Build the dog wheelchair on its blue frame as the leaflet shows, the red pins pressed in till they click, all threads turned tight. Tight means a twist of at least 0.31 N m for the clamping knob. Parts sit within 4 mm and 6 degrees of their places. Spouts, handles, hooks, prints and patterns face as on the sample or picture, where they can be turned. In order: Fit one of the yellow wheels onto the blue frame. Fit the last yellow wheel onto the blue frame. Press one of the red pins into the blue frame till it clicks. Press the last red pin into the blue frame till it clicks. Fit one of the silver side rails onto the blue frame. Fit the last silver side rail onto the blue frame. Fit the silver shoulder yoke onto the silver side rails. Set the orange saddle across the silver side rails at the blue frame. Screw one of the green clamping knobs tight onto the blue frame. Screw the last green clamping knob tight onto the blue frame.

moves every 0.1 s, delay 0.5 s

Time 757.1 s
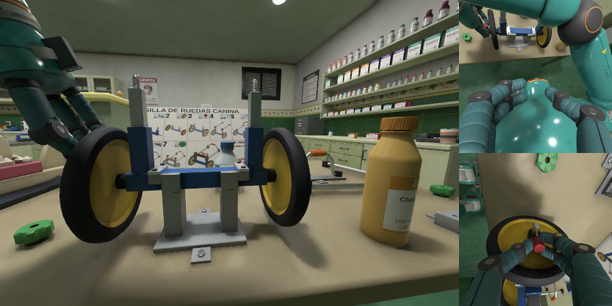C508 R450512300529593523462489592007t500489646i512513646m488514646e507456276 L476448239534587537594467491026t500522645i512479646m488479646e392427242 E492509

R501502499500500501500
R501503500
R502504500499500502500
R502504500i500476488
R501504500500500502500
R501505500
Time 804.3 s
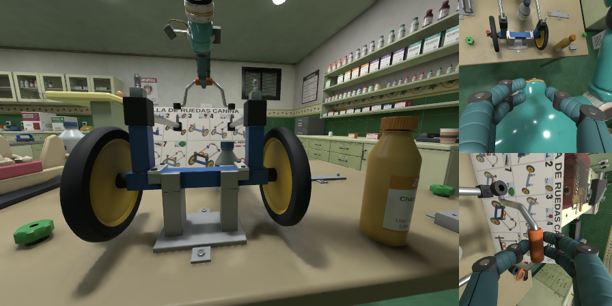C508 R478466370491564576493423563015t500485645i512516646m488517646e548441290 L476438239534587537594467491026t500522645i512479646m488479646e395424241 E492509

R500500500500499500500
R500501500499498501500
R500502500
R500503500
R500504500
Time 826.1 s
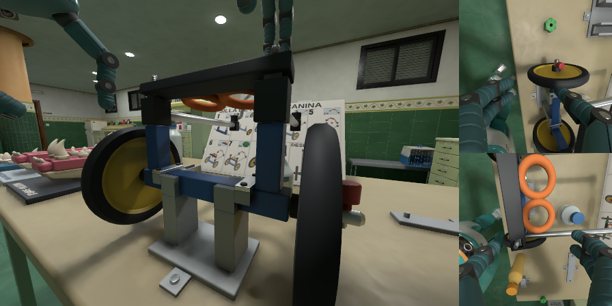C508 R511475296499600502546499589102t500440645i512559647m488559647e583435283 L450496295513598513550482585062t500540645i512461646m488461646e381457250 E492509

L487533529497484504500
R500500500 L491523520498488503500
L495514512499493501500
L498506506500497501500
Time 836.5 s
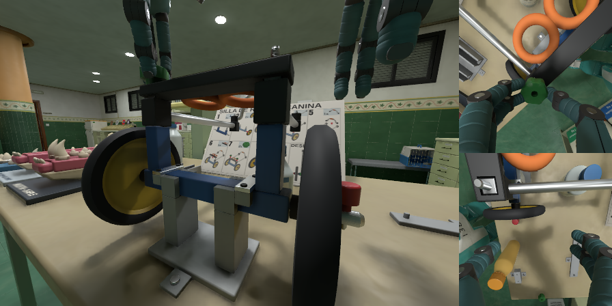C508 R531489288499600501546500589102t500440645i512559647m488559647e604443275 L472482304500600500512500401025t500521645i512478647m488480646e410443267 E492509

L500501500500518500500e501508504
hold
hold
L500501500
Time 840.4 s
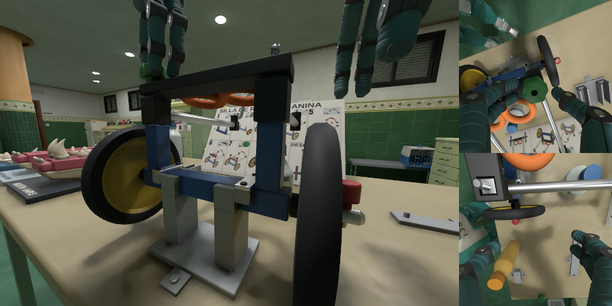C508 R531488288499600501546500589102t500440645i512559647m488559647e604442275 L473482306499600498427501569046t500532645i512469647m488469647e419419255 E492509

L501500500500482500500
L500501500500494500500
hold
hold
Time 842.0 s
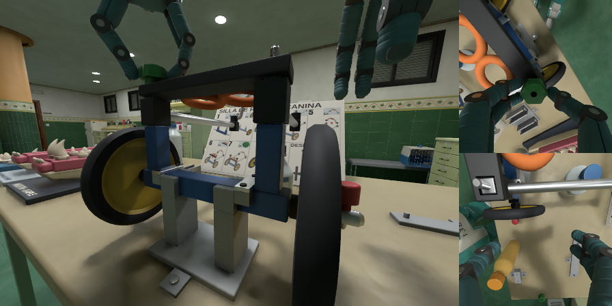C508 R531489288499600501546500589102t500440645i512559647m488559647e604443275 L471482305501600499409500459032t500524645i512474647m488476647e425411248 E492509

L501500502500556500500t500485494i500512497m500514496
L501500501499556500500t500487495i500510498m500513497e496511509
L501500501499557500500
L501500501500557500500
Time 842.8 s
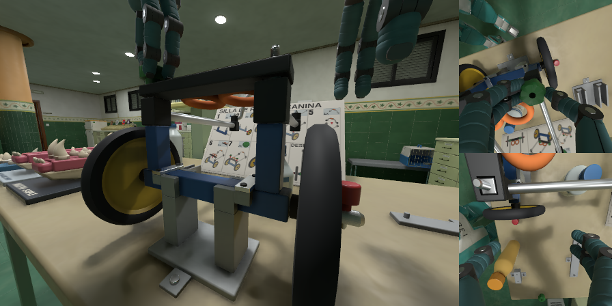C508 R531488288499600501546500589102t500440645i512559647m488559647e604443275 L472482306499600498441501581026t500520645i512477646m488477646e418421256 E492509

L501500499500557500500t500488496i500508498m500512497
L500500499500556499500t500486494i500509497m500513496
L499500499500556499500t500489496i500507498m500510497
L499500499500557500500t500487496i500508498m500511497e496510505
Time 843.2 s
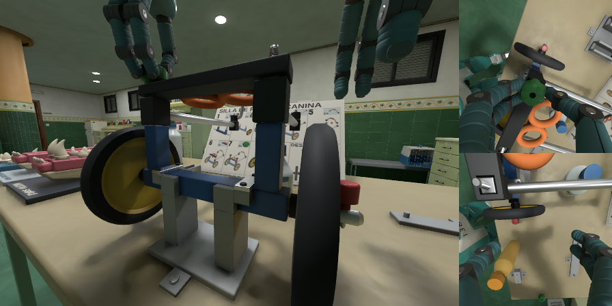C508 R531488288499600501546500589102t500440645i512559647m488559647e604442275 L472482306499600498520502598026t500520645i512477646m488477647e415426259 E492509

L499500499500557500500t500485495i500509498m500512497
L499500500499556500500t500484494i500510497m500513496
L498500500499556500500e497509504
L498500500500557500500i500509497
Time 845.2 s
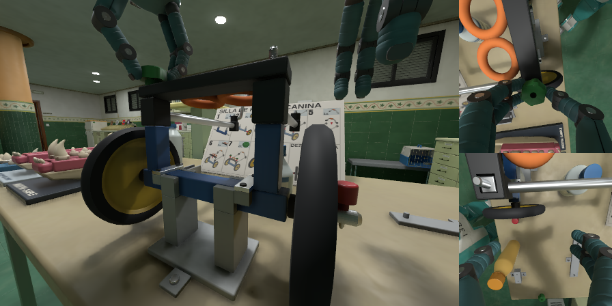C508 R531488288499600501546500589102t500440645i512559647m488559647e604443275 L472482304501600499434500425026t500521645i512478646m488478647e409447269 E492509

L501500500500476500500t500504500i500496500m500496500e500493497
L501500500500461500500t500509500i500491500m500493500
L502499501501450500500t500507500i500490500
L502500501501445500500i500495500m500496500
L502500501500444500500i500499500e502487495
L501500501500443500500i500502500
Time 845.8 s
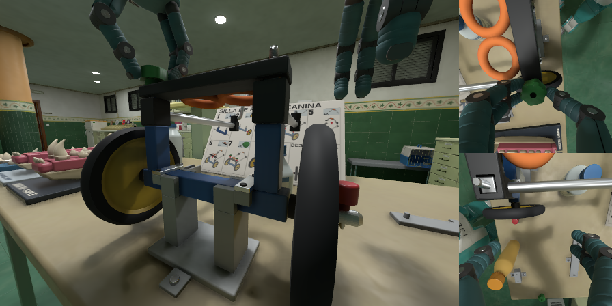C508 R531488288499600501546500589102t500440645i512559647m488559647e604443275 L472482304501600499440500420031t500524646i512476646m488475647e409446269 E492509

L501500501501443501500
L501499501501444501500
L500500501500444500500e504488495
L500500501500444500500
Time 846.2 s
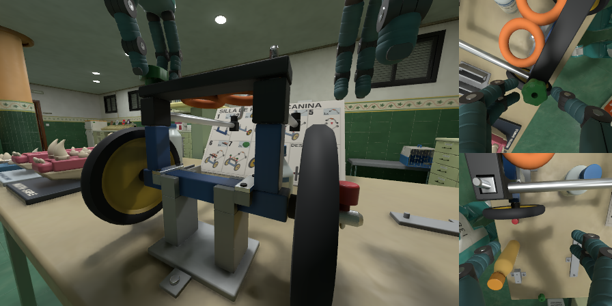C508 R531489288499600501546500589102t500440645i512559647m488559647e604443275 L472482305500600500503500400046t500531646i512467647m488469647e410443267 E492509

L500500502501443500500
L499501502501443500500
L499500501501444500500e504489495
L499500500500444500500
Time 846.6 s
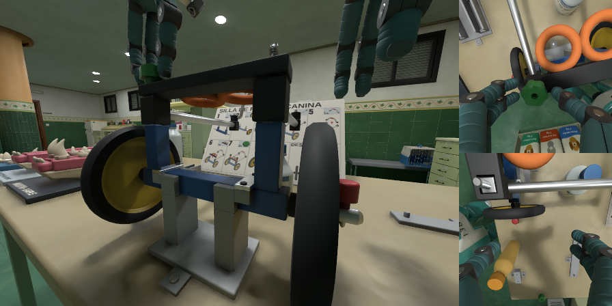C508 R531488288499600501546500589102t500440645i512559647m488559647e604442275 L473482305499600500576501435046t500532646i512469647m488469647e411437265 E492509

L499499500500444500500e506487494
L498500501500443501500
L499499500501443501500
L498501500501444501500
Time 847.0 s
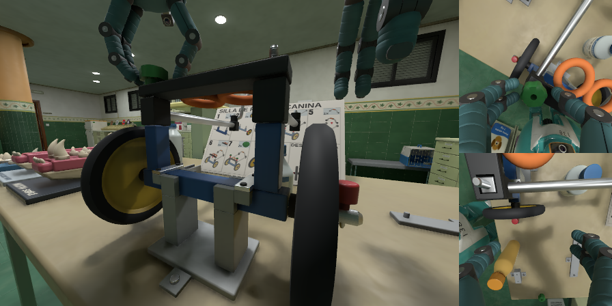C508 R531488288499600501546500589102t500440645i512559647m488559647e604443275 L473482306499600500600501503046t500532646i512469647m488469647e412433263 E492509

L498500500501444500500e504487492
L499500499500444500500
L499499498500444500500
L500499498501444500500
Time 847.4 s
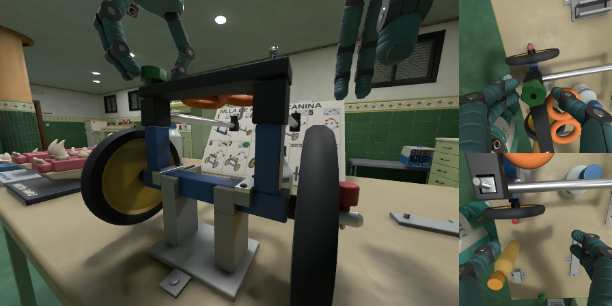C508 R531489288499600501546500589102t500440645i512559647m488559647e604443275 L472482306498600499556502583046t500532646i512469647m488469647e414428260 E492509

L499500498501443501500e507486490
L500500498500443501500
L501500498500444500500
L501501499501444500500e510487490
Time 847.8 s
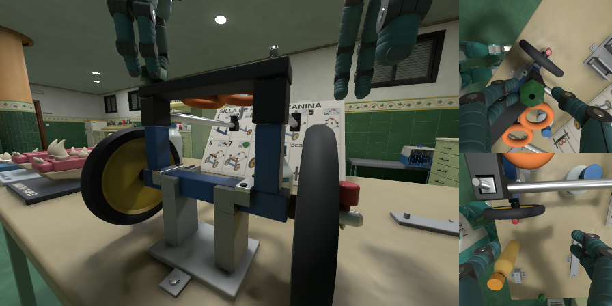C508 R531489288499600501546500589102t500440645i512559647m488559647e604443275 L471482306499600498476502597046t500532646i512469647m488469647e416423257 E492509

L500500499501446500500
L501499498500455500500
L501498499500467500500
L500500500500483500500
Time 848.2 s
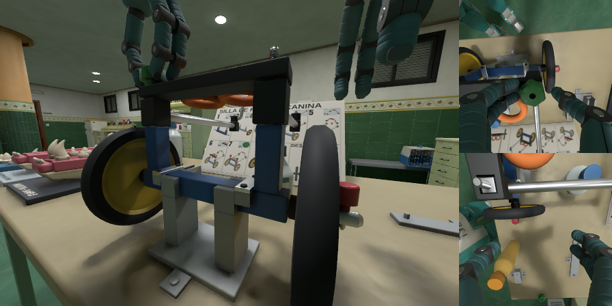C508 R531489288499600501546500589102t500440645i512559647m488559647e604443275 L471482305499600498412500547046t500532646i512469647m488469647e419418253 E492509

L500501500500494500500
L500500500
hold
hold
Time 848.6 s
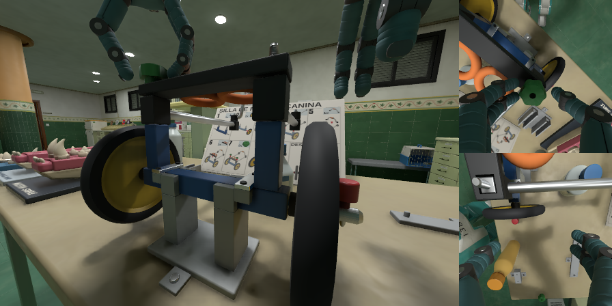C508 R531488288499600501546500589102t500440645i512559647m488559647e604442275 L471481305501600498404500473046t500532646i512469647m488469647e423412249 E492509

hold
L500501501t500495500i500505500m500506500
L499501502
Lt500494500i500505500m500506500
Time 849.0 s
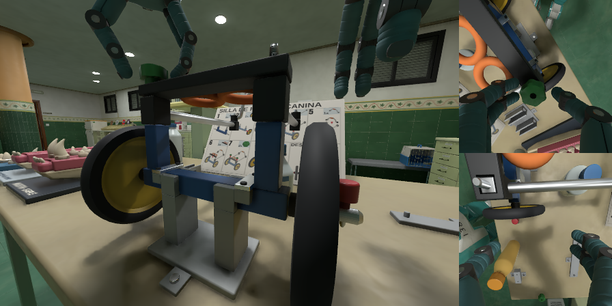C508 R531488288499600501546500589102t500440645i512559647m488559647e604442275 L471482305501600498410500457046t500532646i512469647m488469647e424411249 E492509

Lt500494500i500505500m500506500
Lt500494500i500505500m500506500
L500500500500502501500t500494500i500505500m500506500
L500500500500512501500t500494500i500505500m500501500
L500501500500524500500t500496499i500502500m500504499
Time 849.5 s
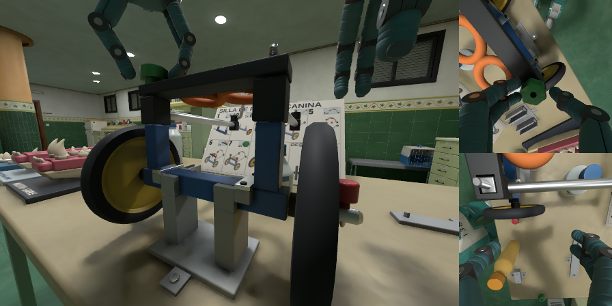C508 R531488288499600501546500589102t500440645i512559647m488559647e604442275 L471482305501600498409500458038t500528646i512473647m488473647e424412249 E492509

L499501501499539499500t500490496i500507498m500508497
L500501501499551500500t500485494i500512496m500513496
L500501501499556500500t500484493i500513495m500514495e491512509
L500500501500556500500t500484493i500514495m500515495
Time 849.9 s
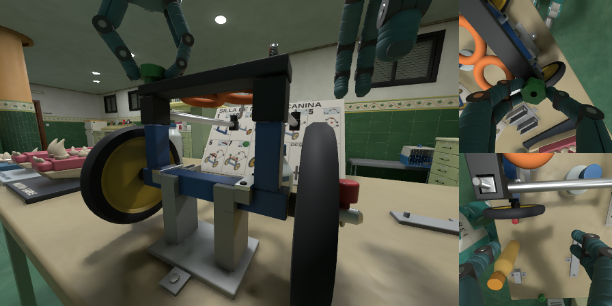C508 R531488288499600501546500589102t500440645i512559647m488559647e604442275 L471482305500600499408500461028t500522646i512476647m488478647e424412249 E492509

L500500501500556499500t500484494i500514496
L500500501499557500500m500514496
L500500501499557500500e495511508
L500500501500557500500
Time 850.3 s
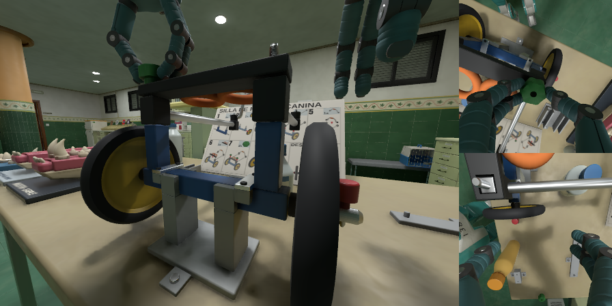C508 R531488288499600501546500589102t500440645i512559647m488559647e604442275 L471482305500600498401500511026t500520645i512477647m488478647e421416252 E492509

L500500501500556500500
L500500501500556500500
L499500501500557500500e494510505
L499500501499557500500
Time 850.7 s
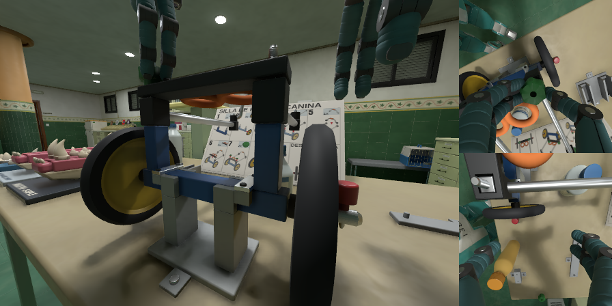C508 R531488288499600501546500589102t500440645i512559647m488559647e604443275 L472482306499600498451501587025t500520645i512477647m488479647e417421256 E492509

L499500501500557500500
L499500501500557499500
L498500501500556499500e495509504
L498500501500556500500
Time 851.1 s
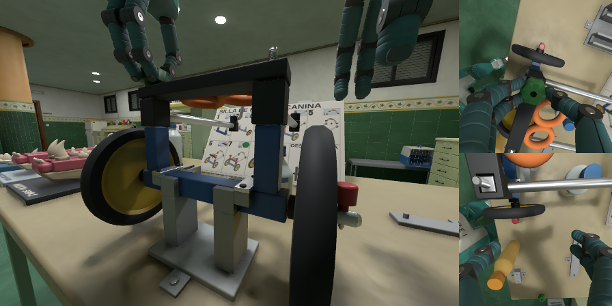C508 R531489288499600501546500589102t500440645i512559647m488559647e604443275 L472483306498600499532502595025t500520645i512477647m488479647e415427259 E492509

L499500501500557500500
L499500501500557500500
L499500501500557499500
L499500501500557499500e497509504
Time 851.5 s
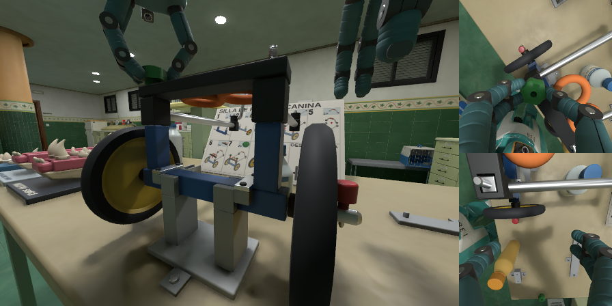C508 R531488288499600501546500589102t500440645i512559647m488559647e604442275 L473482305499600499592501539025t500520645i512477647m488479647e413431262 E492509

L499500501500556500500
L499500501500556500500
L499500501499557500500
L499500501499557500500e500509504
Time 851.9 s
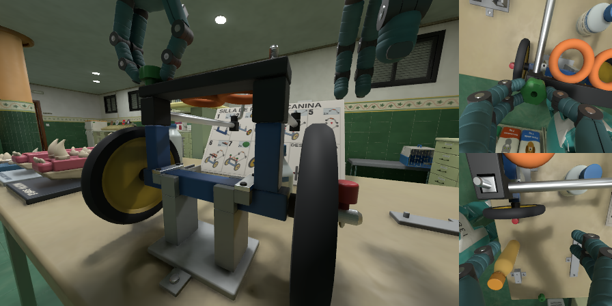C508 R531488288499600501546500589102t500440645i512559647m488559647e604443275 L472482305499600500591501458025t500521646i512478647m488480647e411436264 E492509

L499500501500557500500
L499501501500555500500
L499501501500545500500
L499500501499533500500
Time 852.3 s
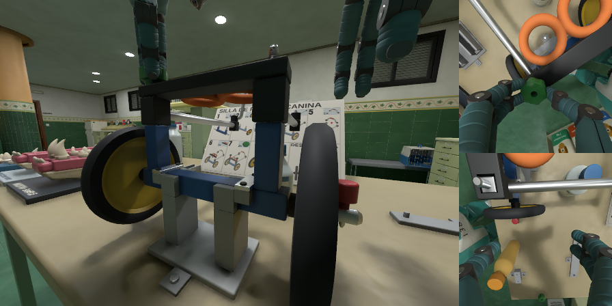C508 R531488288499600501546500589102t500440645i512559647m488559647e604442275 L472482304500600500530500404025t500521646i512478647m488480647e409440266 E492509

L500500501500518500500
L500500500500506500500
hold
hold
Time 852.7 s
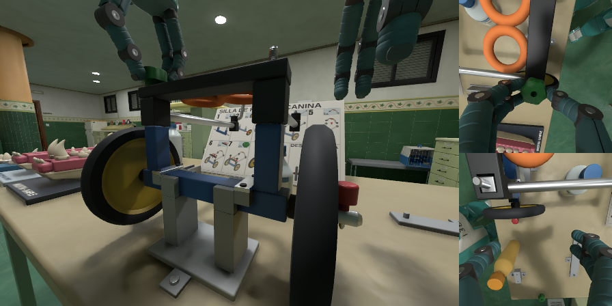C508 R531489288499600501546500589102t500440645i512559647m488559647e604443275 L471483305500600499459499409025t500521645i512478647m488480647e409445268 E492509

hold
hold
hold
Lt500487495i500510497m500509497
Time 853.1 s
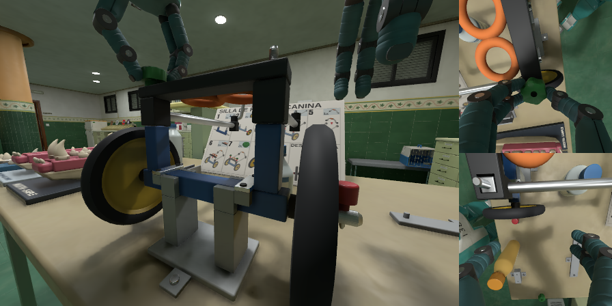C508 R531489288499600501546500589102t500440645i512559647m488559647e604443275 L471482305500600499433499426025t500521645i512478647m488480647e410447269 E492509

Lt500496499i500504499m500503499
Lt500501500i500499500m500499500
Lt500502500i500498500m500498500
Lt500503500i500497500m500497500
Lt500504500i500496500m500496500
Lt500509500i500491500m500490500
Li500494500m500492500
Li500497500m500495500
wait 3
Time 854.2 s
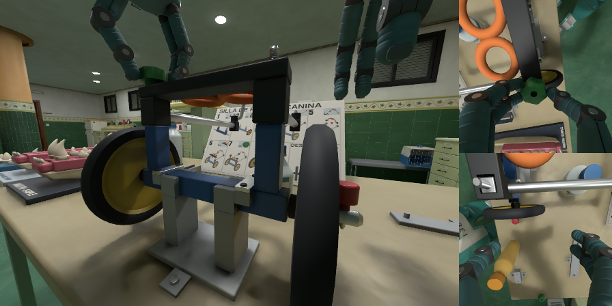C508 R531489288499600501546500589102t500440645i512559647m488559647e604443275 L471482305500600499433499426034t500525646i512474647m488475647e410447269 E492509

L500500500500498500500
L500500500500489500500
L501500500500476500500
L501500500501461500500e499491496
L501500500501450500500
L501500500501445500500
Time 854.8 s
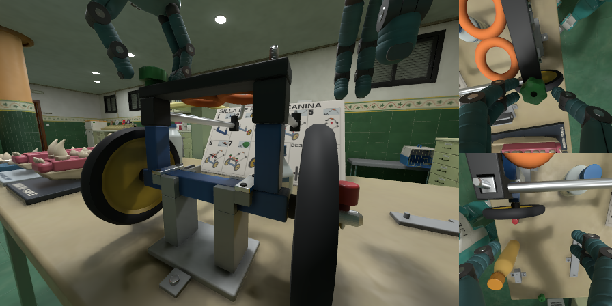C508 R531488288499600501546500589102t500440645i512559647m488559647e604443275 L471482305500600499433499426046t500532646i512469647m488469647e410447269 E492509

L501500500500444500500e501487494
L501500500500443500500
L501499500501443500500
L501500501501443500500
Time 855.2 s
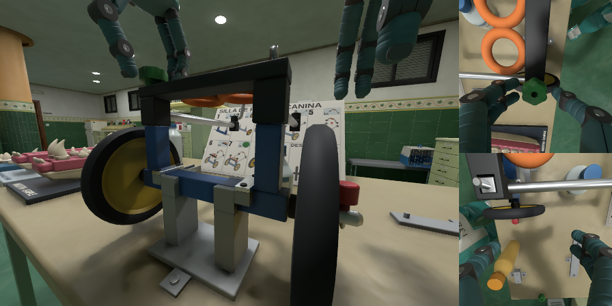C508 R531488288499600501546500589102t500440645i512559647m488559647e604443275 L472482305500600499461499408046t500532646i512469647m488469647e410445268 E492509

L501500501500443500500
L500500501500443500500e504488495
L500500501501444501500
L500499501501444501500
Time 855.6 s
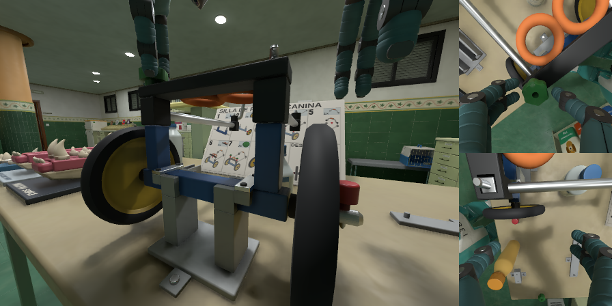C508 R531488288499600501546500589102t500440645i512559647m488559647e604442275 L472482305500600500542500409046t500532646i512469647m488469647e410440266 E492509

L500501501500443500500e505488495
L500500501500443500500
L499500501501444500500
L499499501501444500500
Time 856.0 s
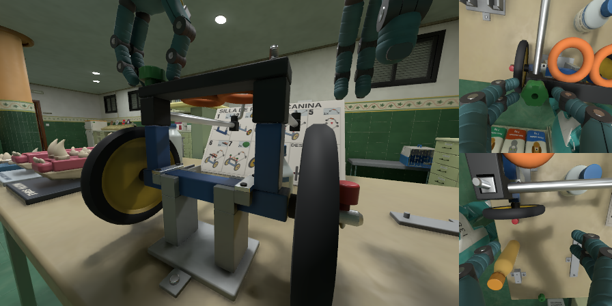C508 R531488288499600501546500589102t500440645i512559647m488559647e604443275 L472483305499600500596501471046t500532646i512469647m488469647e411436264 E492509

L499500500500443500500e506488494
L499500500500443501500
L499499500501444501500
L499501500500444500500
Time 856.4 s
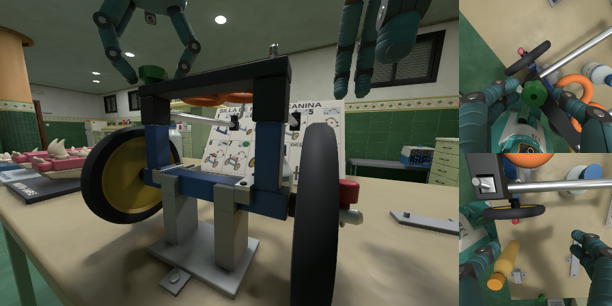C508 R531488288499600501546500589102t500440645i512559647m488559647e604443275 L472482306498600499586502552046t500532646i512469647m488469647e413431262 E492509

L499500500501443500500e506486492
L499500499501443501500
L500499498500444501500
L500501499500444500500
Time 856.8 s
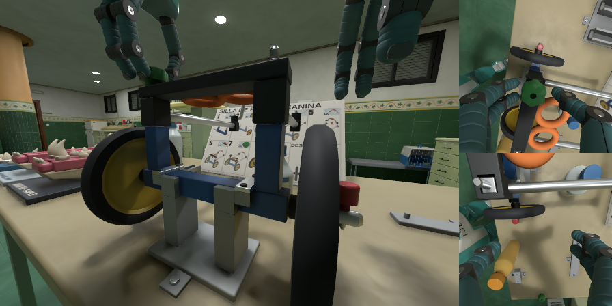C508 R531488288499600501546499589102t500440645i512559647m488559647e604443275 L472482306498600499519502598046t500532646i512469647m488469647e415426259 E492509

L499500500501443500500e508486489
L500500499501443500500
L500500498500446500500
L501498498500456501500
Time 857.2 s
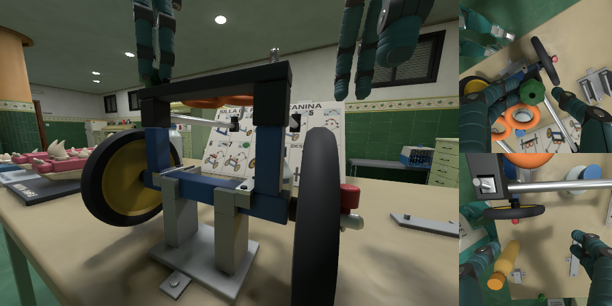C508 R531489288499600501546500589102t500440645i512559647m488559647e605443274 L471483306499600498448501585046t500532646i512469647m488469647e417421255 E492509

L500500499500467501500
L500500500501482500500
hold
hold
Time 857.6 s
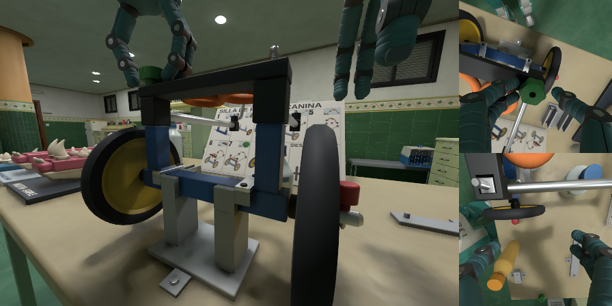C508 R531489288499600501546500589102t500440645i512559647m488559647e604443275 L471483305500600498400500508046t500532646i512469647m488469647e421416252 E492509

hold
L500501501499500500500t500495500i500506500m500506500
hold
L499501501499500500500t500494500i500506500m500506500
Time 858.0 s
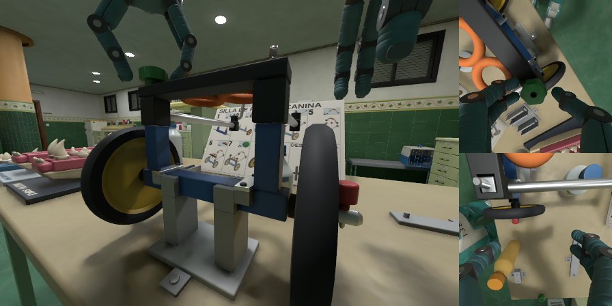C508 R531488288499600501546500589102t500440645i512559647m488559647e604443275 L471482305500600498408499460046t500532646i512469647m488469647e424412249 E492509

Lt500494500i500506500m500506500
Lt500494500i500501500m500506500
L500500500500502500500t500494500m500506500
L500500500500512500500t500494499m500501499
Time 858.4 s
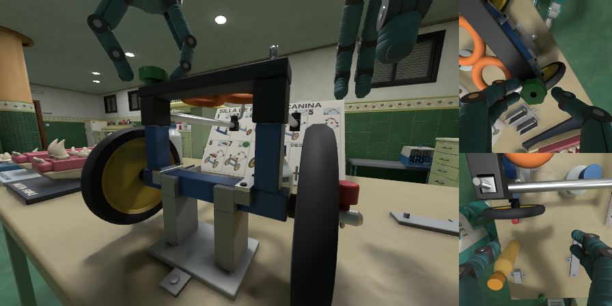C508 R531488288499600501546500589102t500440645i512559647m488559647e604443275 L471482305500600498409500458042t500530646i512471647m488471647e424412249 E492509

L499500500500524500500t500494498i500507498m500506498
L500500501500539500500t500489496i500512497m500510497
L500500501499550500500i500513497m500512497
L500500501499555500500t500489496m500512496e493511509
